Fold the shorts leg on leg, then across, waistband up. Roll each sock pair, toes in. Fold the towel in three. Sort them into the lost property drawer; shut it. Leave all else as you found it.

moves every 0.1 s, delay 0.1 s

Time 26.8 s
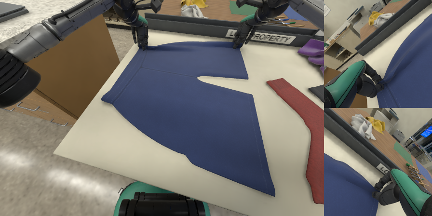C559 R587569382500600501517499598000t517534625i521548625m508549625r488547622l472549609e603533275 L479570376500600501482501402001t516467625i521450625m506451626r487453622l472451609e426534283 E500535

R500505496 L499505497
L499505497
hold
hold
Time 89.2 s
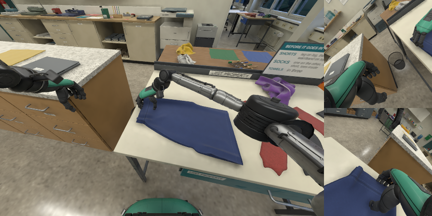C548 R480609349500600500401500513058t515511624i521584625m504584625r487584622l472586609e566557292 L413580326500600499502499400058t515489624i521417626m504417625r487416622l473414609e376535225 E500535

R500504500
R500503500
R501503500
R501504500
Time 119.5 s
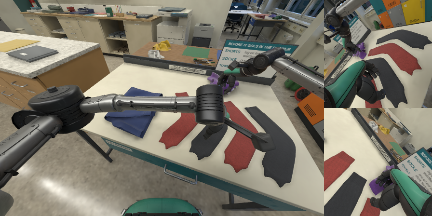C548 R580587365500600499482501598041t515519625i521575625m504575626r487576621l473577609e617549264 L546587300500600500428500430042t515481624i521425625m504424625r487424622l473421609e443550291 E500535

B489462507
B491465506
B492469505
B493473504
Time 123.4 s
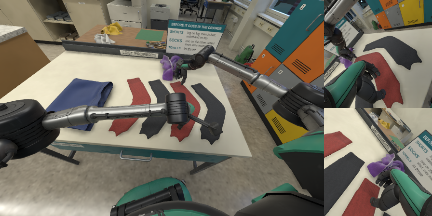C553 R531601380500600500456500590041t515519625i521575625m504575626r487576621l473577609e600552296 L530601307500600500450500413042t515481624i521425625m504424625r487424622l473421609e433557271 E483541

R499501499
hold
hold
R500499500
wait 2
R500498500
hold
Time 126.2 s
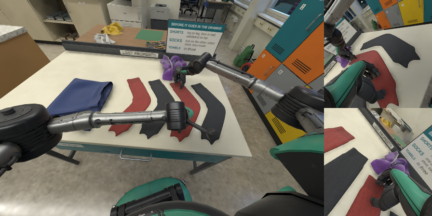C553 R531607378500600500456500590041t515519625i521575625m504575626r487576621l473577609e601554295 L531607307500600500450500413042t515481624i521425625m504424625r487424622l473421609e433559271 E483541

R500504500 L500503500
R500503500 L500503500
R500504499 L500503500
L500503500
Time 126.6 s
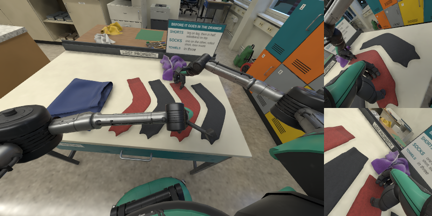C553 R531608379500600500456500590042t515519625i521575625m504575625r487576621l473577609e600554295 L531609307500600500450500413041t515481624i521425625m504425625r487424622l473422609e434559271 E483541

L500504500
R500504500t500499500
Lm500500501
Rm500501500 Lt500500501
Li500499501
hold
Rt499500500
R500504499t500505500i500496500m500496500r500495500l500495500 L500504500t500495500i500505500m500505500r500506500l500506500
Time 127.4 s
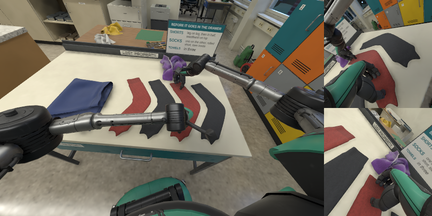C553 R531608379500600501456499590042t515518624i521575625m504575625r487576621l473577609e600554295 L531609307501600500450501413041t515481625i521425626m504425625r487424622l473421609e434560271 E483541

R501504498 L501504501t500494500i500506500
Rt500505500i500495500m500495500r500495500l500495500 L502503503i500506500m500505500r500506500l500506500
R502504498t500505500i500496500m500496500r500495500l500495500 L502503503t500494500i500506500m500505500r500506500l500506500
R501504498t500505500i500496500m500496500r500495500l500495500 L501503503t500494500i500506500m500505500r500506500
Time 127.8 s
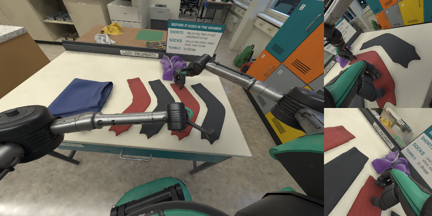C553 R531608378500600500456500590033t515522625i521570625m504570625r487570621l473571609e601554295 L532609308501600500450500413030t515476625i521432626m504431625r487431622l472429609e435559271 E483541

R502504498t500505500i500496500m500496500r500495500l500495500 L501503503t500494500i500506500m500505500r500506500l500505500
R502504498t500505500i500496500m500496500r500495500l500495500 L501503504t501494499i500507499m500505500r500506500l500505500
R502504498t500506499i500496500m500496500r500495500l500495500 L501503504t501494499i500507499m500505500r500506500l500505500
R501504498t500506499i500496500m500496500r500495500l500495500 L501503504t500495500i500506500m500505500r500506499l500504500
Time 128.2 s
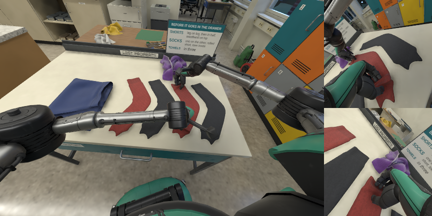C553 R532608377500600500456500590023t515527625i521565625m504565625r487563621l473564609e602554294 L532609309501600500450500413016t515469624i521439625m504438625r487439622l472436609e435559271 E483541

R501504498t500505500i500496500m500496500r500495500l500495500 L502503503t500496500m500505500r500506499l500504500
R501504497t500504500i500496500m500496500r500495500l500495500 L501503503t500496500i500505500m500504500r500506500l500504500
R502504497t500504500i500496500m500496500r500495500l500495500 L501503503t500495500i500505500m500504500l500504500
Rt500504500i500496500m500496500r500495500l500495500 L502503503t500495500i500505500m500504500r500505500l500504500
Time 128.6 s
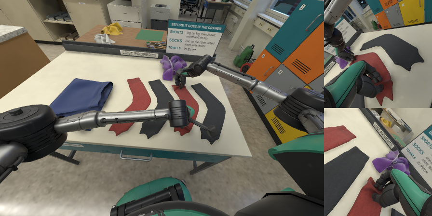C553 R532608376500600501456499590013t515532624i521560625m504560625r487557622l473558609e602554294 L533609310501600500450500413005t515465625i521445626m504444625r487446622l472441609e436559271 E483541

R501504498t500504500i500495500m500496500r500495500l500495500 L502503503t500494500i500506500m500504501r500506500l500504500
R501504497t500505500i500495500m500496500r500495500l500495500 L501503504t501493499i501506499m500504500r500505500l500505500
R502504497t500505500i500495500m500496500r500495500l500495500 L501503504t501497499m500505500l501505500
Rt500505500i500495500m500496500r500495500l500496500 L501503503m500505500l501505500
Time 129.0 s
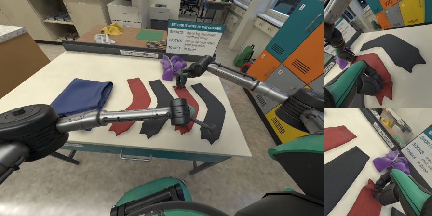C553 R532608376500600501456499590003t515536624i521554626m504555625r487551622l473552609e603554293 L534609311501600500450500413000t515464625i522449626m504449625r487452622l472447609e437559272 E483541

Rt500505500i500495500m500495500 Lt501489497i499505498m500501499l500504500
Rt500506500i500494499m500495500 Lt503473491i498512495m500504497
R501505499t500502499i500494498m500494499 L500503501t505461482i497519491m501507495
Rt501510497i499493498m500497499 Lt506459478i497522489m501509494
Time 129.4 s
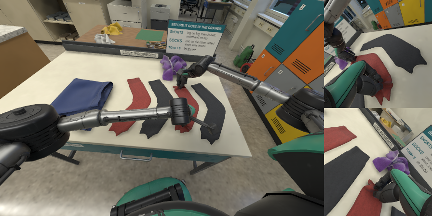C553 R532608376500600501456499590000t515537626i521552626m504552626r487547622l473549609e603554293 L534609312500600500450500413000t515462625i522449626m504450625r487453622l472451609e437559272 E483541

Rt503525490i498486494m501494496 L500504501m501510495
Rt505537482i497479490m501491494 Li497523489
Rt506541478i498476489m501489494
Lt506460478
hold
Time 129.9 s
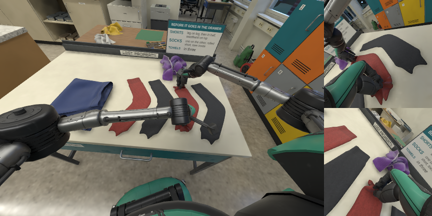C553 R532608375500600501456499590000t514539625i522551626m504551625r487547622l473549609e603554293 L534609312501600500450500413000t514461625i521450626m504450625r487453622l472451609e437559272 E483541

hold
R500502500 L499501501
R500498500 L499497501
R499493500 L498492501
R498487500 L498487501
R497482500 L497483501
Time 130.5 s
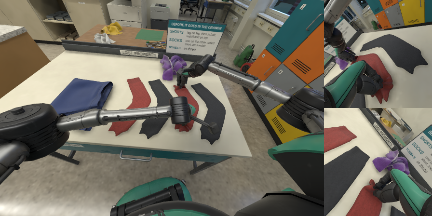C553 R532607375500600500456500590000t514540625i521551626m505551626r487547622l473549609e603553293 L533607311500600500450500413000t514461625i521450626m504450625r487453622l472451609e437559271 E483541

R496480500500501500500 L497480500m501510494
R497480500 L497479501
R497480499 L497480501
R497481500 L498482501
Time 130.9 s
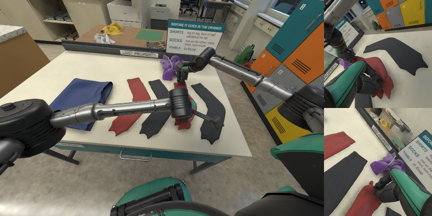C553 R531599375500600500457500590000t514540625i521551626m505551626r487547622l473549609e603551294 L532598312500600500450500413000t515461625i522450626m508450625r487453622l472451609e436555272 E483541

R497484499 L498485500500501501500
R498488500 L498488500e499491502
R499491500 L499491500e499492502
hold
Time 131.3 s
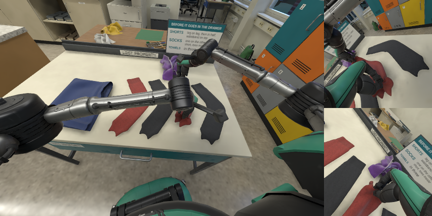C553 R530593375500600500457500590000t514540625i521551626m505551626r487547622l473549609e603550294 L531593312500600500449500414000t515461625i522450626m508449625r487453622l472451609e435552273 E483541

hold
hold
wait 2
Lm497511494
hold
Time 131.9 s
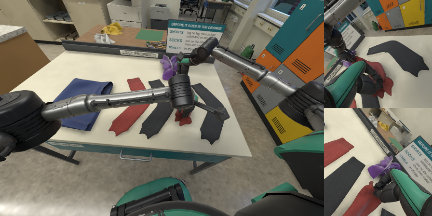C553 R530592375500600500457500590000t514540625i521551626m505551626r487547622l473549609e603550294 L531592312500600500449500414000t515461625i522450626m508449625r487453622l472451609e435552273 E483541

R500501499
hold
hold
hold
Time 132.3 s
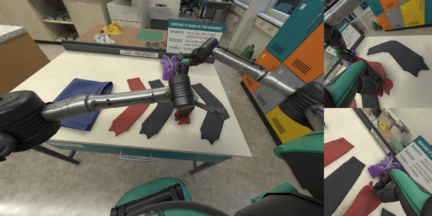C553 R530592375500600500457500590000t514540625i521551626m505551626r487547622l473549609e603550294 L531592312500600500449500414000t513461625i521450625m503450625r487453622l472451609e435552273 E483541

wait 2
R497496501 L498497500
R494493501 L495493500
R491489501 L490489500
R488486501 L487487500500499500500
R483483502 L484485500
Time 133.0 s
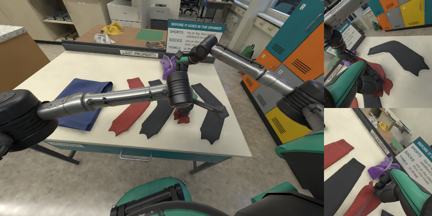C553 R527589375500600500457500590000t514540625i521551626m505551626r487547622l473549609e601550296 L528589312500600500450500414000t513461625i521450625m503450625r487453622l472451609e432550273 E483541

R481483502 L482484500
R480485502 L480485500
R479488502500499500500 L479488500
R478492502 L479492500
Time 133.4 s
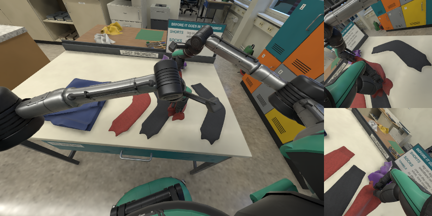C553 R520583376500600500457500590000t514540625i521551626m505551626r487547622l473549609e595549301 L521583312500600500450500413000t513461625i521450625m503450625r487453622l472451609e425548271 E483541

R478495501e485497510 L479496500500500499500
R478498501 L478498501
R476498501 L476499501
R475499501 L475499501e480496489
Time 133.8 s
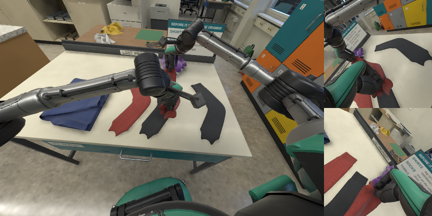C553 R510581376500600500456500590000t514540625i521551626m505551626r487547622l473549609e588549304 L512581312501600500450501413000t513461625i521450625m503450625r487453622l472451609e417549267 E483541

R475499501 L475499501
R475499502 L475499501
R475500501 L475500501
R475500501 L476500501
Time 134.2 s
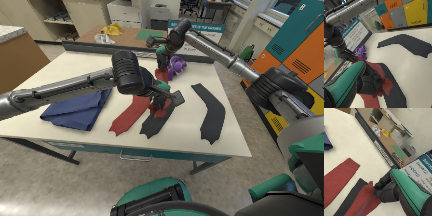C553 R501581377500600500456500590000t514540625i521551626m505551626r487547622l473549609e581549307 L503581312501600500450501413000t513461625i521450625m503450625r487453622l472451609e410548263 E483541

R476501501 L476501501
R477504501 L477504501
R477507502 L477508501
R478510502 L478511502
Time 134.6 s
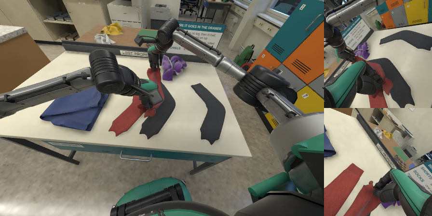C553 R490582377500600500456500590000t514540625i521551626m505551626r487547622l473549609e571550310 L492583313500600500450501413000t513461625i521450625m503450625r487453622l472451609e402549255 E483541

R478512501 L478512502
R479513501 L479513501
R480514500 L480513500
R481515501 L481514500
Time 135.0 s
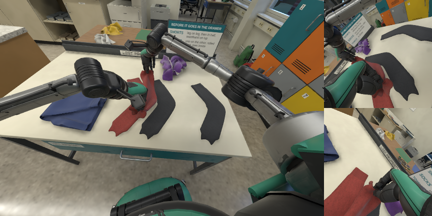C553 R481587377500600500456500590000t514540625i521551626m505551626r487547622l473549609e563552310 L483588313500600500450501413000t513461625i521450625m503450625r487453622l472451609e396551248 E483541

R482516501 L481516501
R482516501 L482517501
R483517500 L483518500e491501487
R483518500e485502500 L484518500
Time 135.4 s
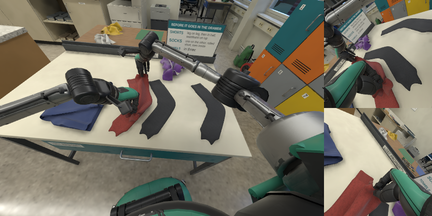C553 R473594377500600500456500590000t514540625i521551626m505551626r487547622l473549609e556554310 L475595313500600500450500413000t513461625i521450625m503450625r487453622l472451609e393553242 E483541

R485518500 L484517501
R487515501 L486517501
R489515500 L489515500
R492512500 L492512500
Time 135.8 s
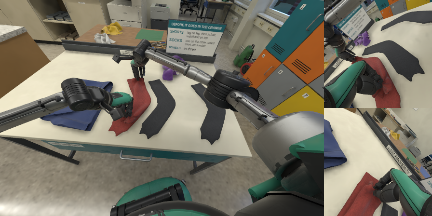C553 R467601377500600500456500590000t514540625i521551626m505551626r487547622l473549609e550555309 L469602313500600500450500413000t513460625i521450625m503450625r487453622l472451609e391554238 E483541

R495508500 L495508500
R497504500 L497504500
hold
hold
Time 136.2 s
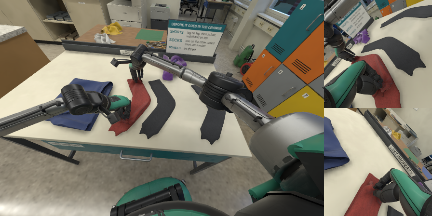C553 R465604377500600500456500590000t514540625i521551626m505551626r487547622l473549609e548556308 L467605313500600500450500413000t513460625i521450625m503450625r487453622l472451609e390554237 E483541

hold
hold
hold
L501499499
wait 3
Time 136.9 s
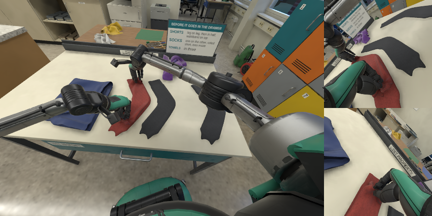C553 R465604377500600500456500590000t514540625i521551626m505551626r487547622l473549609e548556308 L467604313500600500450500413000t513460625i521450625m503450625r487453622l472451609e390554237 E483541

R500501499 L500501500
R500503499 L500502500
R500504500 L500504500
R500503500 L499504500
R499503500 L499504500
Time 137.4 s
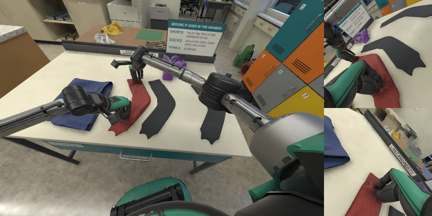C553 R465606377500600500456500590000t514540625i521551626m505551626r487547622l473549609e548556308 L467606313500600500450500413000t513460625i521450625m503450625r487453622l472451609e390555237 E483541

R499503500 L499503500t507461479
R500504500 L500503500
R500503499500501500500 L500503500
R500502499
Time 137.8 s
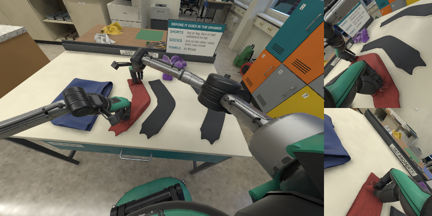C553 R465607377500600500456500590000t514540625i521551626m505551626r487547622l473549609e547557308 L467607314500600500450500413000t513460625i521450625m503450625r487453622l472451609e390555236 E483541

hold
R500501500 L500501500
hold
Rt506538479i497477489
Rt504525488i498488495m500498497r500507501l498507501 Lt505475488i499510495m501501497r499493501l498493502
Rt501498498i500511501m499515500r499521502l497517502 Lt503502498i500489501m500485501r499480501l498482502
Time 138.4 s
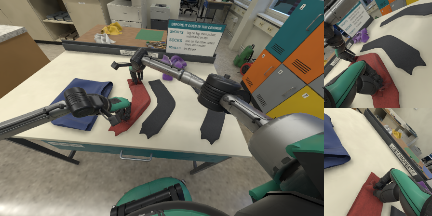C553 R465607377500600500457500590000t514540625i522551626m505551625r487548622l473550609e547557308 L467607314500600500450500413000t513460625i521450626m503449625r487452622l472451609e390556237 E483541

Rt501478500i500522500m499526500r500528501l500528500 Lt502523500i499477500m500473501r499474500l500475501
Rt501472500i500525498m500523500r501519499 Lt502528500i499476499m500477500r501482499l502477499
Ri500523498m500516500 Lt501528500i499481499r502491499
Rt500491500i500516498m500505500r500506499l501505499 Lt500518499i500491500r501493499l501493498
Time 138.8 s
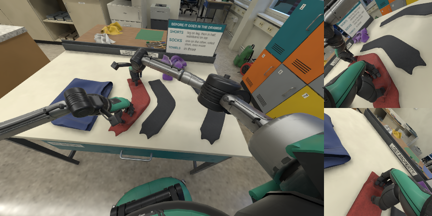C553 R465607377500600500457500590046t515517624i521577625m504578625r488574622l472578610e547557308 L467607314500600500450500413045t515484624i521424625m504423625r487427622l472422610e390556236 E483541

Rt500498500i500505499 Lt500511499i500497500
Ri500499500
R500499501i500495501l500501500 L499500499t500491500i500504499m500502500r500503500l500504500
R499500502t500501500 L498500498t501474498i500511498m500505499r500505500l501506500
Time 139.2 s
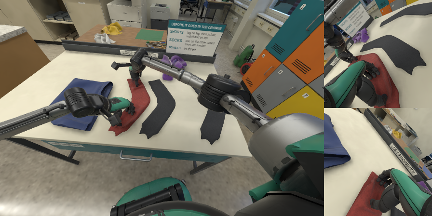C553 R465607377500600500457500590051t515515624i521582624m504579625r487579622l473580609e547557308 L467607314500600500450500413057t515493623i521422625m504422625r487422621l472419609e390556236 E483541

Rt500505500i500499501m500499500r500496500l500496500 L498499497t502462493i500517497m501509498
R499499502t501509500i500498501m500498500 L498499496t502469492i500515497m501509498r500504500l500504500
R499499502t501511499i500497500m500497500r500496500 L499499496t501487497i500509499m500508499r500507500l500507500
R499500502t500507500m500497500r500497500l500498500 L499500497t498522506i500488503m500496502r500499500l500499500
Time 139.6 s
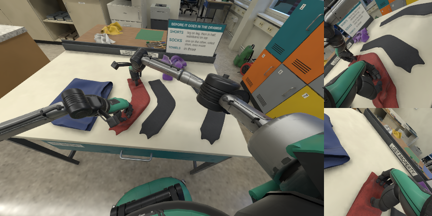C553 R465607378500600500457500590040t516522624i521578626m504577625r487575622l473577609e546557308 L466607312500600500450500413003t517455617i521440622m504433623r487429621l472427609e390555235 E483541

R499500502t500503500i500497500m500497500r500496500l500496500 L498500497t498530507i500481503m500489502r500492500l500492500
R499499502r500496500l500496500 L498500497t498524505
R499499502t500499500m500498500r500496500l500496500 L498499497l500495500
R499500502i500499500m500498500l500497500 L498500497
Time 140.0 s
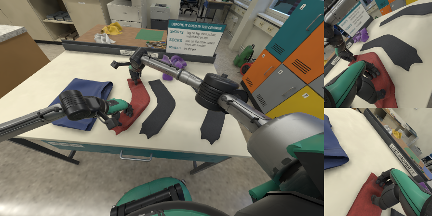C553 R464607379500600500457500590034t516525624i521575625m504574625r487571622l473572609e545556308 L465607311500600500450500413046t515483624i521422625m504422625r487422621l472420609e389555234 E483541

R499500502r500498500 L498500497t500502500
R499500502 L499500497
L499499497
R499500502 L498500497
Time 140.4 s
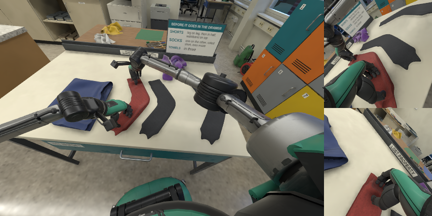C553 R464607380500600500457500590034t515524624i521574625m504572625r487569622l473571609e544556308 L464607310500600500450500413048t515484624i521421625m504422625r487421621l472419609e388555232 E483541

Rt500499500 L498500497
R499500502 L498500496
R499500502 L498500496t500502500
L498500497
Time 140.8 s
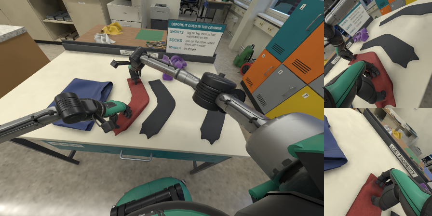C553 R463607381500600500457500590035t515523624i521574625m504572625r487569622l473571609e542556308 L464607308500600500450500413048t515485624i521421625m504422625r487421621l472419609e388555231 E483541

R500500501
hold
Lt501501500
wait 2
R500497500 L500497499
R500494500 L500494499t500500499
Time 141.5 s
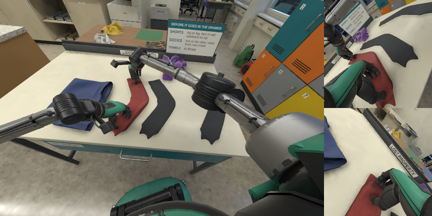C553 R463607381500600500457500590035t515523624i521574625m504572625r487569622l473571609e542555308 L463607308500600500450500413049t515485624i521421625m504422625r487421621l472419609e387554231 E483541

R500490500 L500491500t500499500
R500488500 L500488500
R500485500t500493500i500503500m500506500r500510500l500510500 L500485500
R500484500t500492500i500504500 L500483500
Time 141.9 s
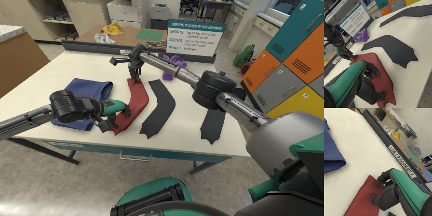C553 R463604381500600500457500590035t515523624i521574625m504572625r487569622l473571609e543554308 L463604308500600500450500413048t516485624i521421625m504422625r487421621l472419609e387553231 E483541

R500484500m500505500 L500485500
R500486500 L500487500
R500489500 L500489500
R501493500 L500492500
